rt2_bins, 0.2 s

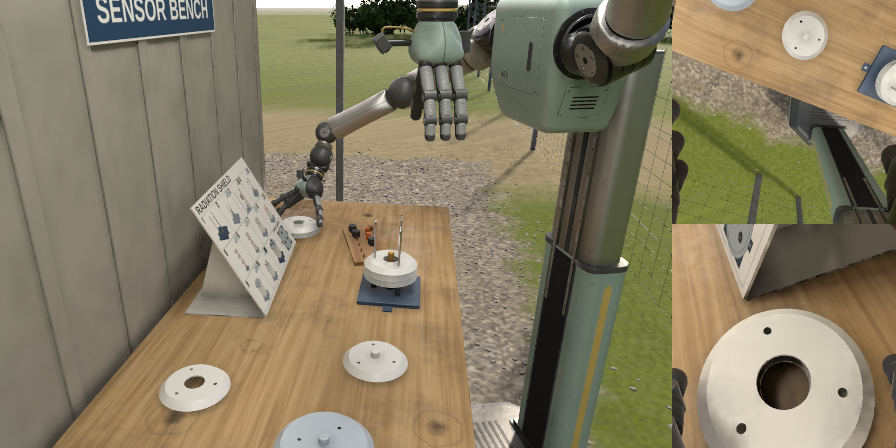R 602 -409 44, 39 61 -69, 84 -54 1, 126, tips 0 -75 145, 23 102 129, 0 74 147, -23 102 130. L 448 351 496, 0 0 -100, 0 -100 0, 126, tips 0 76 145, 23 -74 147, 0 -74 147, -23 -74 147. Base. Camera 720 1159 660, -14 -92 -38, -99 15 0

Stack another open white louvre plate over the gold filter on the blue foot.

0 128 128 117 128 128 128 1 128 128 128 128 128 128 128 128 128 128 128 128 128 128 128 128 128 128 0 128 128 128 128 128 128 128 128 128 128 128 128 128 128 128
